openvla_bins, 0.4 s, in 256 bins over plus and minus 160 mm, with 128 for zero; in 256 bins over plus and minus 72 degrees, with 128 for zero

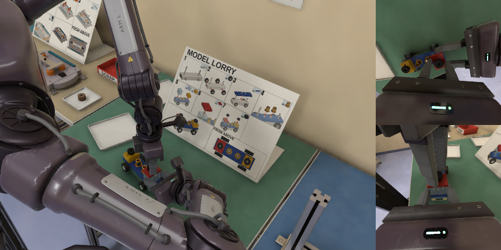R -99 156 955, -61 -13 78, 74 -42 52, 39. L -105 116 933, -4 74 67, 29 65 -70, 34. Base. Camera 807, 4 -74 -67

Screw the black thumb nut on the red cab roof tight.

128 128 128 128 128 128 131 127 111 114 128 128 128 78 128 128 128
